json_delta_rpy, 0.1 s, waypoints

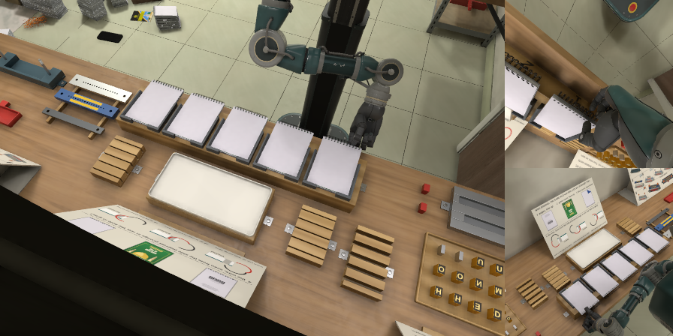R 376 153 54, 99 1 -12, -12 -1 -99, 13, tips 17 28 106, 17 67 108, 6 44 74, -10 40 66, -21 39 60. Base. Camera 935 83 817, -46 -18 -87, -38 93 1

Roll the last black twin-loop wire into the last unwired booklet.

{"arm": {"position": {"x": 6.3, "y": 13.0, "z": 7.0}, "rotation": {"roll": 0.5, "pitch": -8.0, "yaw": -12.5}, "thumb": {"thumb_x": 0.0, "thumb_y": -0.1, "thumb_z": 0.0}, "index": {"index_x": -0.1, "index_y": 0.0, "index_z": 0.0}, "middle": {"middle_x": -0.3, "middle_y": 0.2, "middle_z": -0.4}, "ring": {"ring_x": 0.0, "ring_y": 0.0, "ring_z": -0.5}, "little": {"little_x": 0.2, "little_y": -0.1, "little_z": 0.0}}, "base": {"forward": 0.0, "left": 0.2, "turn_left": 0.0}}
